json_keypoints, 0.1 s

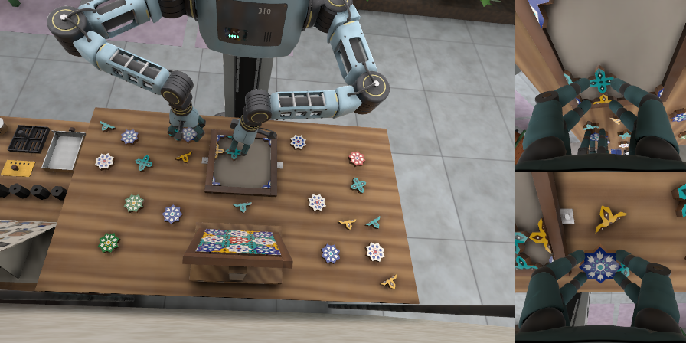R 354 -184 67, 0 0 -100, 1 -100 0, 39, tips 19 -28 130, 19 28 131, -19 28 131, -19 -27 131. L 387 -17 72, -2 -22 -97, 99 -15 1, 27, tips 19 21 131, 19 -22 131, -19 -21 131, -19 21 131. Base. Camera 862 -6 897, -42 6 -91, -3 100 8
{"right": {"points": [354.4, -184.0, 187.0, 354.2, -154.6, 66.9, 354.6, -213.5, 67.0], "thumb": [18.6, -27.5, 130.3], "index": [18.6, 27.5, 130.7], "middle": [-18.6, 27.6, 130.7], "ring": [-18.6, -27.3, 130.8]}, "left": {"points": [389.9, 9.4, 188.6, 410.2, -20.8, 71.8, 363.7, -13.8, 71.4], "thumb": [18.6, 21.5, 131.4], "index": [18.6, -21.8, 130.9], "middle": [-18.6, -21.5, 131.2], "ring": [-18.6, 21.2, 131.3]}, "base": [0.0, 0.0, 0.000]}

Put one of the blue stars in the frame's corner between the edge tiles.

{"right": {"points": [355.3, -115.1, 183.5, 355.2, -93.2, 63.5, 355.5, -137.1, 63.5], "thumb": [18.6, -18.4, 128.3], "index": [18.6, 12.4, 126.7], "middle": [-18.6, 10.6, 125.8], "ring": [-18.6, -10.3, 125.9]}, "left": {"points": [393.5, 85.0, 195.0, 409.1, 57.5, 76.9, 364.7, 72.3, 76.9], "index": [18.6, -21.7, 131.7], "middle": [-18.6, -21.4, 131.1], "ring": [-18.6, 20.9, 131.2]}, "base": [-0.1, 0.0, 0.000]}
